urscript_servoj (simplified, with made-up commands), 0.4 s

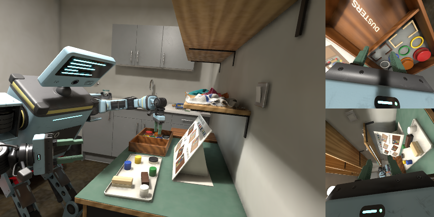R joints 109 85 -82 128 20 11 -26, 506 -230 1013, 60 80 1, 1 0 -100, 44. L joints 127 76 -84 98 -88 101 -111, 475 484 904, -1 0 -100, -73 68 1, 61. Torso joints 314. Base. Camera 959 -644 1259, -37 92 -15, 92 39 9
right: servoj([1.9015, 1.4894, -1.4387, 2.2314, 0.3521, 0.1981, -0.4473])
right: rq_move(152)
left: servoj([2.2236, 1.3333, -1.4683, 1.7127, -1.5282, 1.7543, -1.9406])
left: rq_move(114)
set_torso([0.314])
set_base([0.000, 0.000, 0.0000])

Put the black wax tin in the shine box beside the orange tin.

right: servoj([1.9139, 1.4914, -1.4424, 2.2334, 0.3363, 0.1965, -0.4256])
left: servoj([2.2445, 1.1568, -1.4939, 1.7365, -1.5043, 1.7299, -1.7853])
left: rq_move(108)
set_torso([0.312])
